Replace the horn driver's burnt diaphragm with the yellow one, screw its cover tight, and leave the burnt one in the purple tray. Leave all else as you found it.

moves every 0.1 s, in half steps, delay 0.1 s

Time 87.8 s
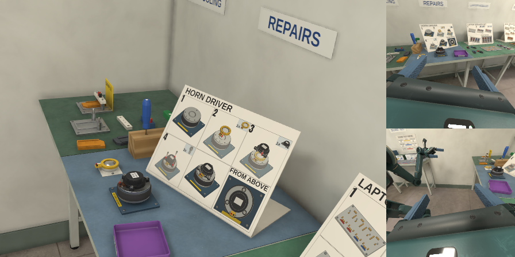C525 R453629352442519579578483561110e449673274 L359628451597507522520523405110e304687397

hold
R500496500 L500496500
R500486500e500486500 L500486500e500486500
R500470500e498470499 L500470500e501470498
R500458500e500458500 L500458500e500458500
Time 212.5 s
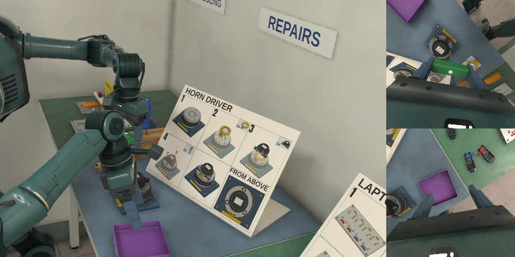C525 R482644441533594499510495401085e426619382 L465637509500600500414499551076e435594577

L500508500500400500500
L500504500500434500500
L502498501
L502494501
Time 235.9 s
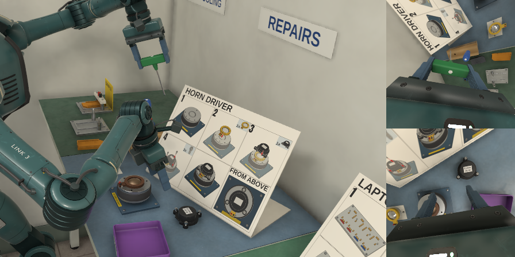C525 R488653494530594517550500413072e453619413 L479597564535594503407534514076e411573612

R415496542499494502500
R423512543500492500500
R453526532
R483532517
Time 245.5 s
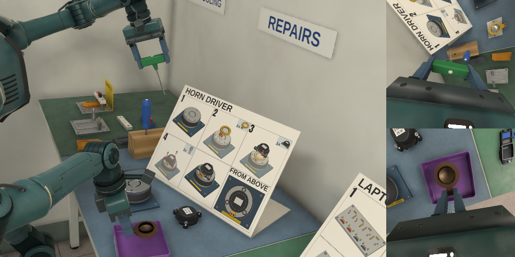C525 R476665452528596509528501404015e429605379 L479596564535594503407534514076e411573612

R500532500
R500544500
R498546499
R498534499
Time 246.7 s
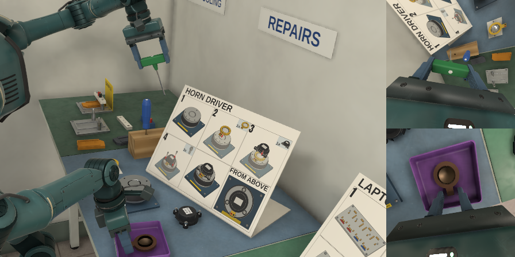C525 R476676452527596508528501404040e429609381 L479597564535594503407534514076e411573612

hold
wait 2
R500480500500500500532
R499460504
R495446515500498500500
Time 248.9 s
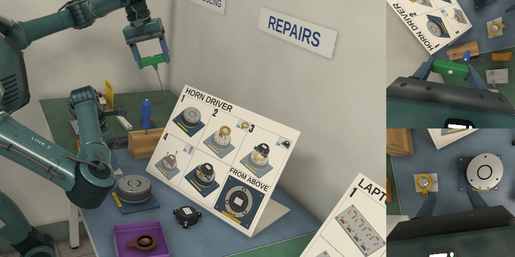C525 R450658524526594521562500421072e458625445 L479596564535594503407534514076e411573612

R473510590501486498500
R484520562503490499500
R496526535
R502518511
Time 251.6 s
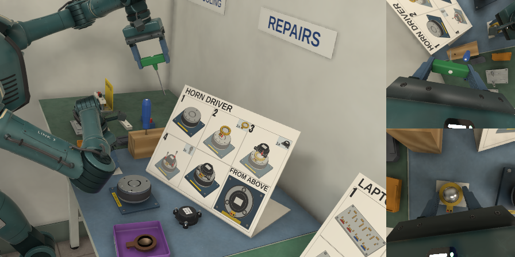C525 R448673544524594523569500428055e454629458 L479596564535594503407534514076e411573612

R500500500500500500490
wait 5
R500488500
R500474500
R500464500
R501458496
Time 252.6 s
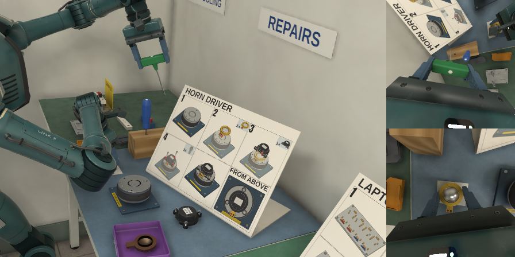C525 R448669544524594523569500428055e454628458 L479596564535594503407534514076e411573612

R508440490
R514426477
R527424461
R537436443
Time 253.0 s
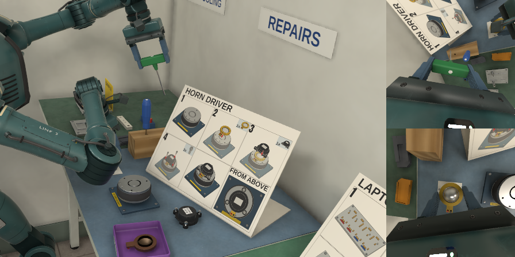C525 R451654539525594523570500428055e458621455 L479596564535594503407534514076e411573612

R547458427
R550480418499502502500
R553494415
R553504415
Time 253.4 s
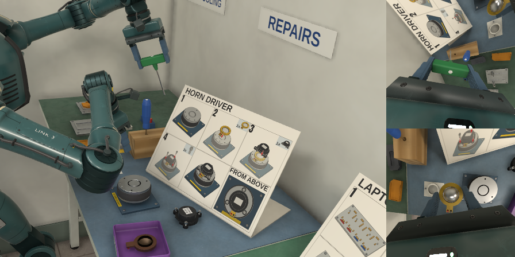C525 R462648522524594523569500428055e461618438 L479596564535594503407534514076e411573612

R552520419
R547534427
R534546446
R519550471
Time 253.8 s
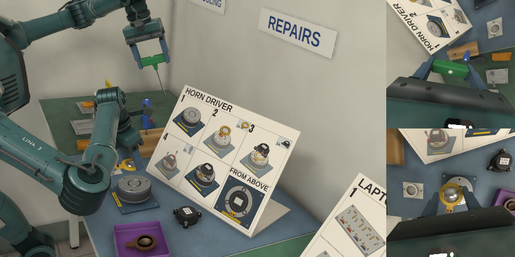C525 R471653508524594523569500428055e458618423 L479596564535594503407534514076e411573612

R507542487
R501526496
R501512498
hold
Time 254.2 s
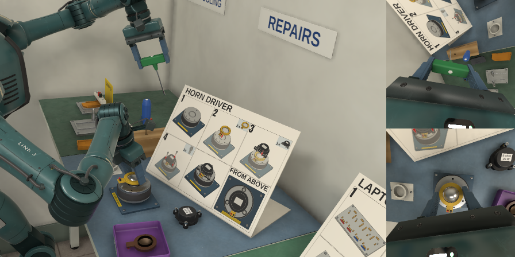C525 R473661505524594523569500428055e455621418 L479596564535594503407534514076e411573612

hold
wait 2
R500504500
R499508502
R500510500
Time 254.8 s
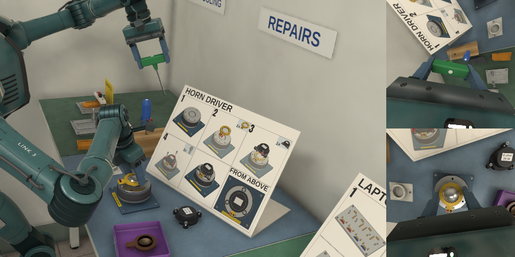C525 R473662505524594523569500428055e454621418 L479596564535594503407534514076e411573612

R500508500
R500508500
R500508500
hold
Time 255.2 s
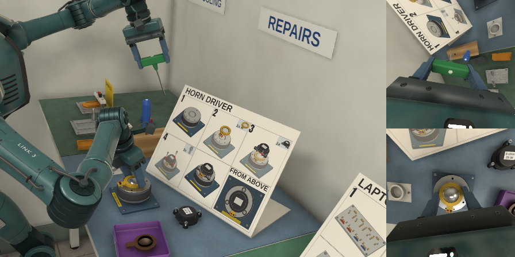C525 R473664505524594523569500428055e454622418 L479596564535594503407534514076e411573612

hold
R500502500500500500517
hold
hold
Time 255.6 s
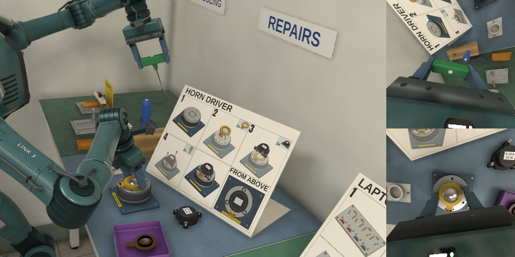C525 R473664505525594523569500427064e454622418 L479596563535594503407534514076e411573612

hold
hold
hold
R499488497500500500514
R498472493
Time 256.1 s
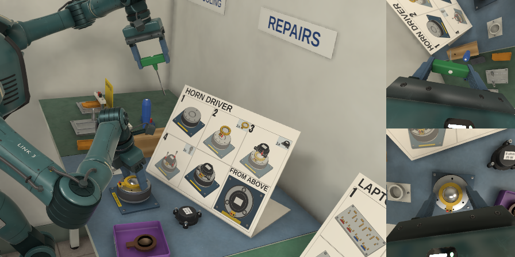C525 R473664505524594523569500428072e454621418 L479596564535594503407534514076e411573612

R513456481500506500500
R530452470500510500500
R556458462500514500500
R575470456500518500500
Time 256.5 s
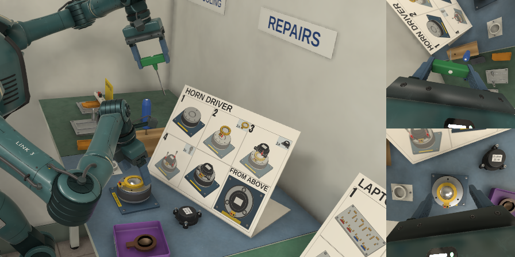C525 R477655500526594522565500424085e455617414 L479596564535594503407534514076e411573612

R582488453500520500500
R582506453501520498500
R580524454501520498500
R576538459500518500500
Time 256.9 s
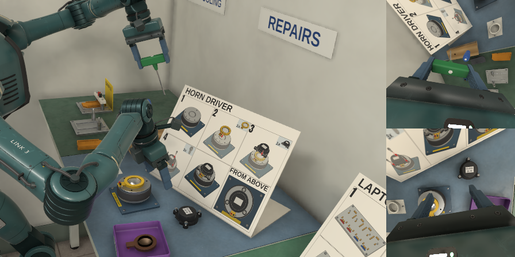C525 R492653492528594519555500417085e454614411 L479596564535594503407534514076e411573612

R564550468500516500500
R549556481499510497500
R532550494
R518538502
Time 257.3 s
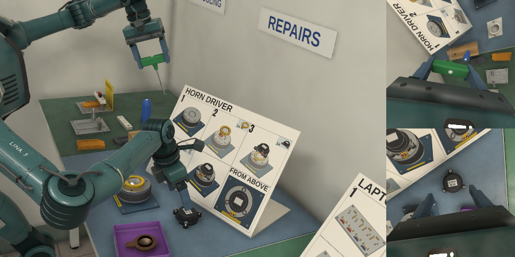C525 R507664485530594515545500411085e453618411 L479596564535594503407534514076e411573612

R506522502
hold
hold
hold
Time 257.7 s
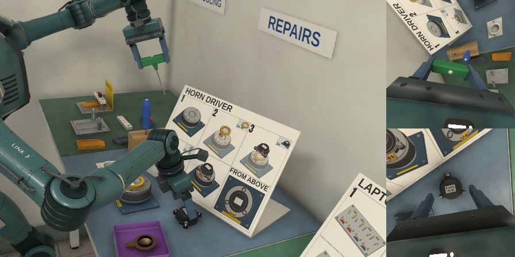C525 R508668485530594515545500411085e453619412 L479596564535594503407534514076e411573612

hold
R504510501
R507520505500502500500
R509528505
R511530506
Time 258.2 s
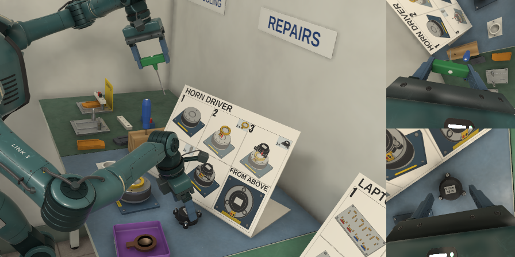C525 R509671486531594515545500411085e453620413 L479596564535594503407534514076e411573612

R509526505
R505520504
R504512501
hold
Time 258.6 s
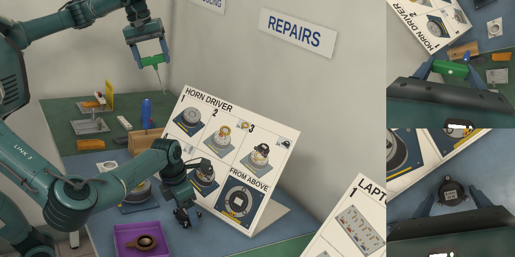C525 R511676487530594515544500410085e453622415 L479596564535594503407534514076e411573612

hold
hold
R500500500500500500460
R500500500500500500460
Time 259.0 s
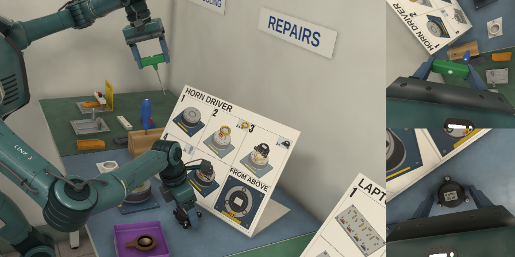C525 R511676487531594515545500410080e453622415 L479596564535594503407534514076e411573612

R500500500500500500460
R500500500500500500460
R500500500500500500460
R500500500500500500490
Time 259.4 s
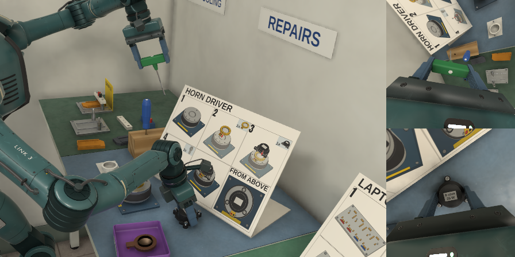C525 R511676487531594515545500410063e453622415 L479596564535594503407534514076e411573612

R500500500500500500490
R500500500500500500490
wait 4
R500482500
R500462500
R499444502
R497438501
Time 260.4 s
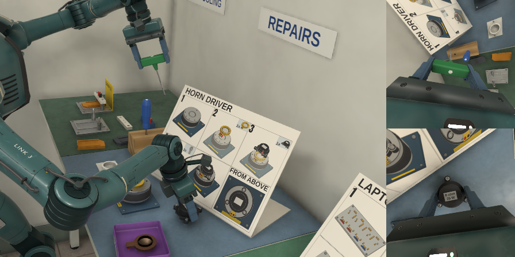C525 R511670487531594515545500411063e454619415 L479596564535594503407534514076e411573612

R492428504
R485424507
R469420517502502501500
R451426525
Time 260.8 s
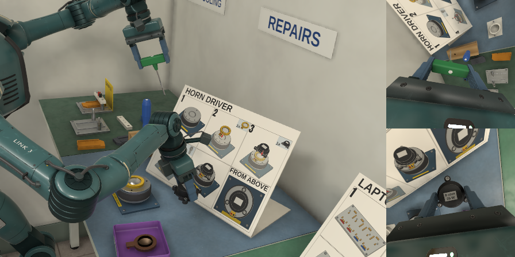C525 R507653489531594515544500410063e456614414 L479597564535594503407534514076e411573612

R430446535
R417470543
R410490545
R410504545
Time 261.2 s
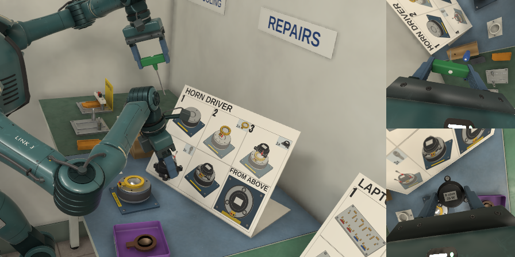C525 R493645495531594515544500410063e457613416 L479596564535594503407534514076e411573612

R413520543499500502500
R420536540
R444548527
R469552515
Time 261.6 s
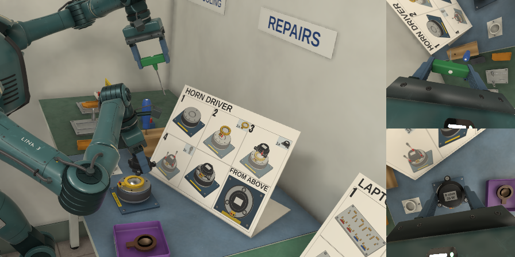C525 R475652504531594515544500410063e457619423 L479596564535594503407534514076e411573612

R487544506e494514500
R496532501
R500514500
R500504500
